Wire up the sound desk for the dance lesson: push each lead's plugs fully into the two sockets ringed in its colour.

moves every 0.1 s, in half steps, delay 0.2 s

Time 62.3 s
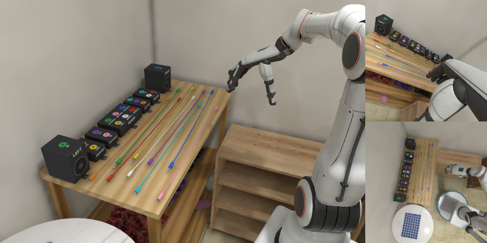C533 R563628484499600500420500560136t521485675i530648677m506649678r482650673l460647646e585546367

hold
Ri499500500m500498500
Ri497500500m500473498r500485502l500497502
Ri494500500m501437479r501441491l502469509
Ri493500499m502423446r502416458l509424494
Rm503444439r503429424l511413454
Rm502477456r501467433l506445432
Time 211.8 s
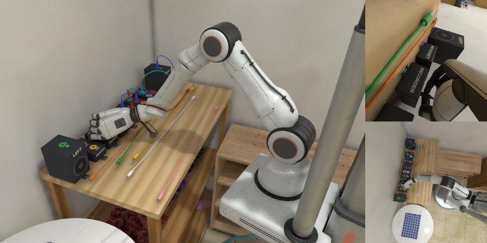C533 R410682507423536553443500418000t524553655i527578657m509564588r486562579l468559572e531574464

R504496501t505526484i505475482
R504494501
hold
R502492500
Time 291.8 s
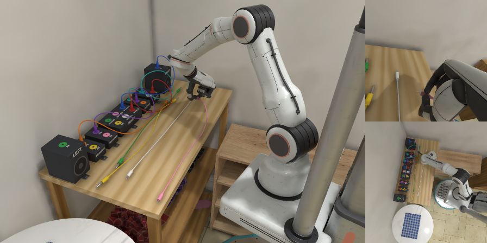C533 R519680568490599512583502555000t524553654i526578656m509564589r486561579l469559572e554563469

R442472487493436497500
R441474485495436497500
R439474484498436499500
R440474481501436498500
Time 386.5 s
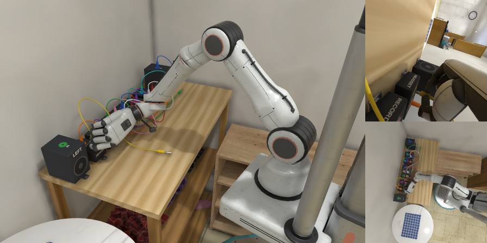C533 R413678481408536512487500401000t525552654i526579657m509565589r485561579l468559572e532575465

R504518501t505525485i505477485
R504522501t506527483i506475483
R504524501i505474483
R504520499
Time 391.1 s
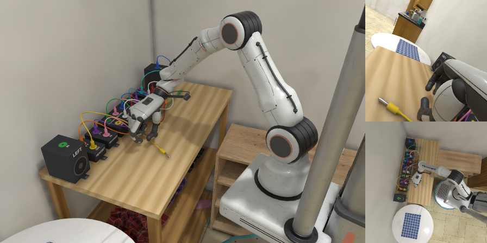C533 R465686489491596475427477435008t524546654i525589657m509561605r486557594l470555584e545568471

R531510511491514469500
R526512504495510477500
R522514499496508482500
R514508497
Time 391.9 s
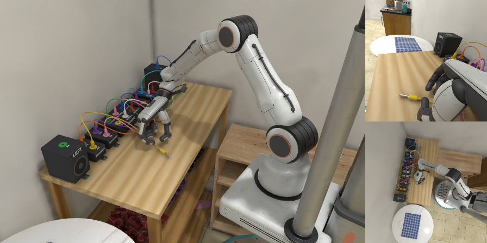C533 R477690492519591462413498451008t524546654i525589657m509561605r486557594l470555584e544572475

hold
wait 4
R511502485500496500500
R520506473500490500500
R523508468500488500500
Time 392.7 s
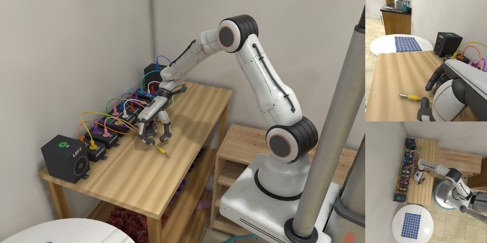C533 R477690492519591463413498451008t524546654i525589657m509561605r486557594l470555584e544571475

R522508470500490500500
R514512480500494500500
R506518492
R502520500
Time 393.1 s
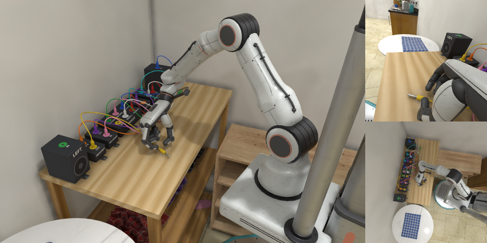C533 R481692486522591464416498445008t524546654i525589657m509561605r486557594l470555584e545570473

R502518500
R502514500
R502510500
R502506500
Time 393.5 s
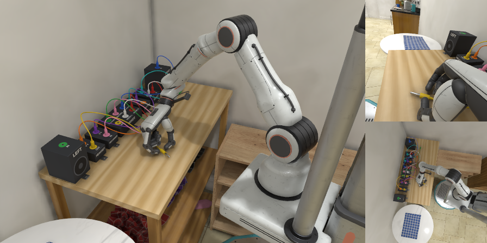C533 R482696485522591464417498444008t524546654i525589657m509561605r486557594l470555584e543571474

Ri500499500
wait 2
Rt500504501i501495500
hold
Ri501495500
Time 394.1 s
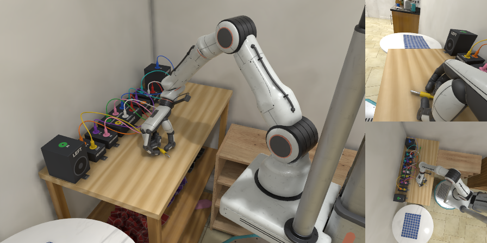C533 R482698485522591464417498444008t525546654i525588657m509561605r486557594l470555584e543572474

Rt499503500i500495500
Ri500495500
Rt499503500i500495500
Rt500502499i501497498m500500499r500500499
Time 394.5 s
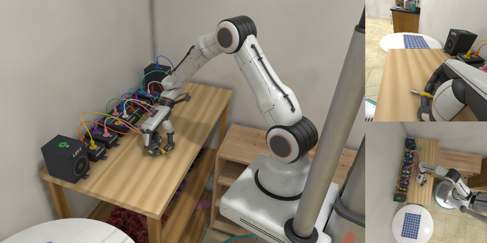C533 R482698485522591465417499444001t525550655i526581657m509561605r486557594l470555584e543572474

Rt500510495i502490494m500500496r500500496l501501497
Rt501517491i503484490m500499495l501501496
Rt502518490i504483489m500500495r500500496
Rt502520491i504482490m500500495r500500496l501501496
Rm500500495r500500496
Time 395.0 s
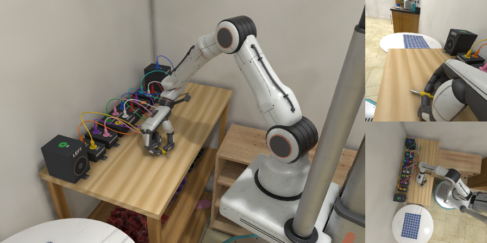C533 R482698485522591464417498444000t525551654i526579655m509561601r486557590l470556581e543572474

Rt501517492i503484492m500500496r500501496l501501497
Rt502519490i504482490m500500496r500501496l500501497
Rm500500496r500501496l500501497
Rm500500496r500501496l500501497
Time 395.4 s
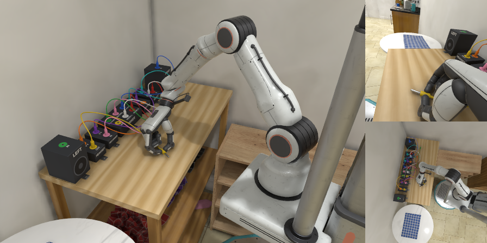C533 R482698485522591464417498444000t526552654i526578656m510561596r486557586l470557578e543572474

Rm500501497r500501497l500501497
hold
Rm500502498r499502498l500501498
hold
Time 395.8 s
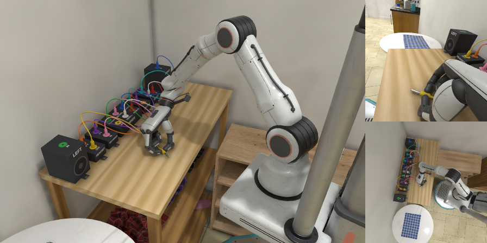C533 R482698485522591464417498444000t526552654i526578656m510562591r486558582l469559574e543572474

hold
R500476500500498502500
R495452503501498506500
R479442515511496520500t501517491i503484491r500501499
R465450525520494532500t501515493i503486493
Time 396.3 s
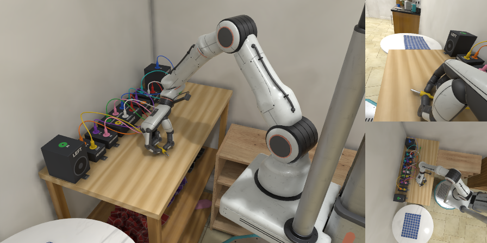C533 R482695485521591465417498444000t526552654i526578656m510564589r486560580l469560572e543571474

R454458533526494541500i502487493m500501499
R447462539529492547500t501516492i500486492
R444462542534492548500t502518491i502484491
R446464539534492548500t503519490i504482490
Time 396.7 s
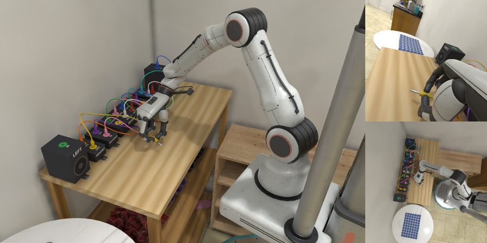C533 R472685492498598480422486439000t525552654i527578656m510564589r486561579l469560572e549565468

R447464539536492547500m500500501
R446464541538494547500t502521489i501481489
R447466537539494542500
R449466537538496540500
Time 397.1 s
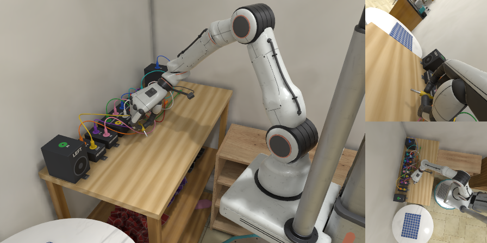C533 R458677503465594505433478429000t526552654i526578656m510564589r486561579l469560572e552561465

R452468534539498536500
R454470533539498534500
R455474529538498532500
R455480529538500530500
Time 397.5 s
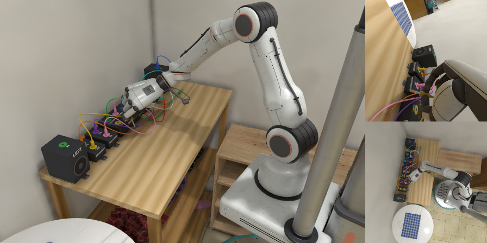C533 R445669512440575528440482422000t526552655i529578657m510565589r486561579l469560572e554560463

R459488526535500527500
R466494520532500523500
R471500517529500518500
R478506513524500515500
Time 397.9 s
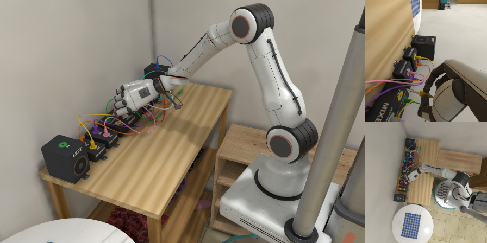C533 R435664519427552544444491418000t526552655i529578657m510565589r486561579l469560572e551561463

R484518510517500510500
R491524506512502507500
R497516503t503519489i500482490
R502504500502500501500t501515493i500485492m500500499r499501499
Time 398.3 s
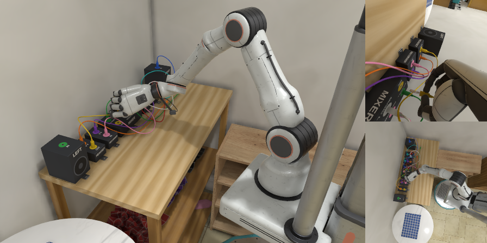C533 R430666523423538552444499417000t526552655i529578657m510565589r486561579l469560572e547564466

Rt500511495i499489495m500500498r499502498l500501499
R502498500t500510495i498490495m500500499r500501499
hold
Rl501499501
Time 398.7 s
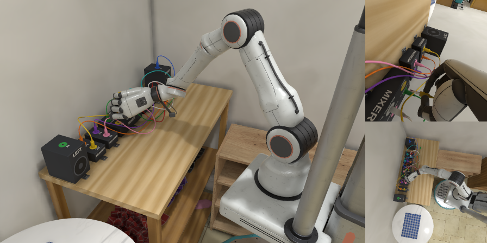C533 R430667523423535553444500417000t525551655i528578657m510565588r485562578l468560571e546565467

hold
R501500498
R505508495497500497500
R506516492494500493500
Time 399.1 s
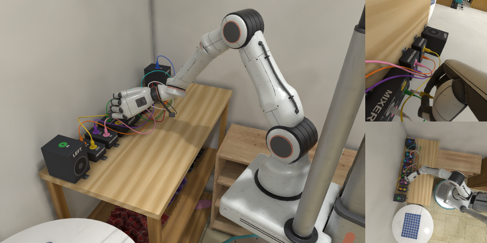C533 R429667523423536553444500417000t525551655i526578657m510565588r486562579l469560572e546565467

R505516495497500495500
R501514498
R501510498
R502508500
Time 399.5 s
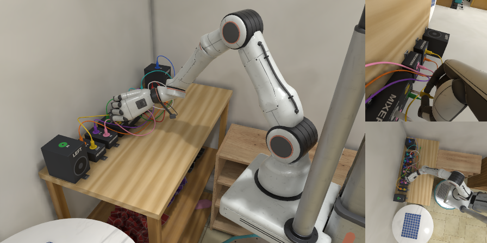C533 R430671522424540552444500417000t525551655i526578657m510565588r486562579l469560572e546566467

R502506500
R502506500
R502504500
R502502500
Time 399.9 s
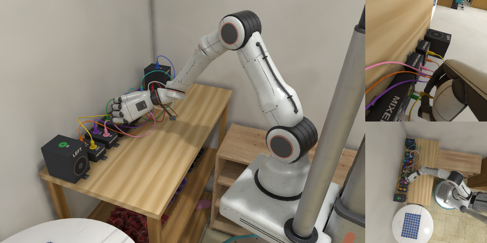C533 R430673522424539552444500417000t525551655i526578657m510565588r486562579l469560572e545567468

R502500500
hold
hold
R502500501t501514494i502487494m500499501r500500501
R505502503i502487493
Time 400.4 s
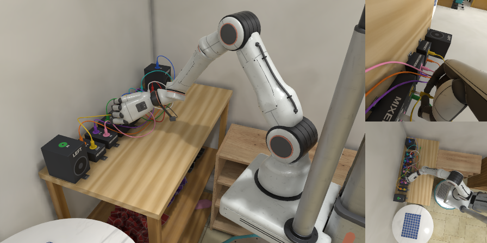C533 R430674522424539552444500417000t525551655i526578657m510565588r486562579l469560572e544567468

R505504503i503487493
R502506501t501516492i503485491
R502510501t502518491i504482490
R502510500t502521489i504480488
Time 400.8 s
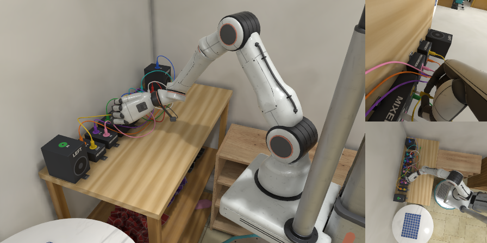C533 R430675523424540552444500417000t525552655i526578657m510564589r486561580l469560572e544568469

R502512500t503524487i505477486
R502516500t503526485i505475484
R504518499t504529483i506473481
R504516499
